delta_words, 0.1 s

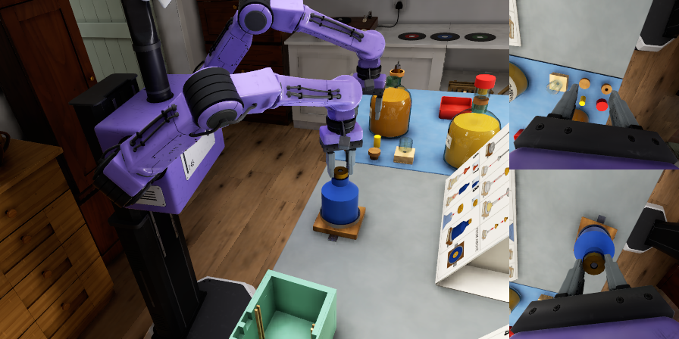R 157 590 850, 0 100 0, -100 0 -9, 38. L 285 576 1118, 0 100 0, -92 0 38, 57. Base. Camera 768, -6 55 83, 99 11 0

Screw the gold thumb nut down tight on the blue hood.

R left 1 up 10 near 1 cw 1 open 20 L right 0 tipaway 0 B500500500
